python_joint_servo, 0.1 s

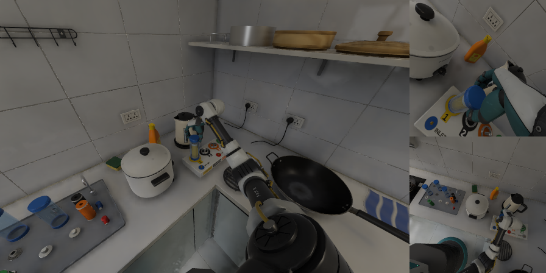R joints 39 44 84 52 -87 -15, 550 -485 1004, -1 1 -100, 98 22 -1, 57, tips 15 11 125, 24 82 125, 7 82 125, -10 40 65, -21 39 58. Torso joints 347. Base. Head -45 34. Camera 72 -69 1465, 57 -59 -58, -71 -71 2
arm.servo_j([0.689, 0.773, 1.458, 0.907, -1.525, -0.263])
arm.gripper.move(0.057)
arm.move_thumb(0.015, 0.011, 0.125)
arm.move_index(0.024, 0.082, 0.125)
arm.move_middle(0.007, 0.082, 0.125)
arm.move_ring(-0.010, 0.040, 0.065)
arm.move_little(-0.021, 0.039, 0.058)
torso.move(0.347)
base.move(0.000, 0.000, 0.000)
head.move(-0.787, 0.591)

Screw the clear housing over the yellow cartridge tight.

arm.servo_j([0.880, 0.747, 1.179, 1.074, -1.680, -0.789])
arm.gripper.move(0.056)
arm.move_index(0.024, 0.083, 0.125)
arm.move_ring(-0.010, 0.040, 0.066)
arm.move_little(-0.021, 0.039, 0.059)
head.move(-0.786, 0.592)
